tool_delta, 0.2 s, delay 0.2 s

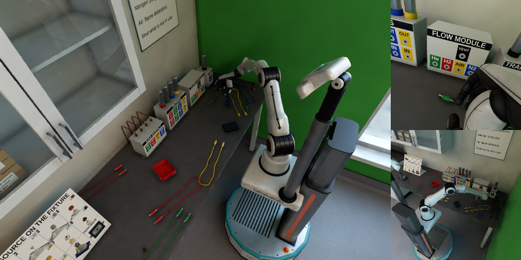R 119 1126 1393, -22 92 -32, -80 2 60, 9, tips 25 45 155, 25 89 157, 9 62 105, -14 57 94, -30 56 85. Base. Camera 2049, -5 73 68, 100 7 0

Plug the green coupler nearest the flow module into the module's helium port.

R492553545491498518499t500500500i500499500m500500500l500500500 B500500500
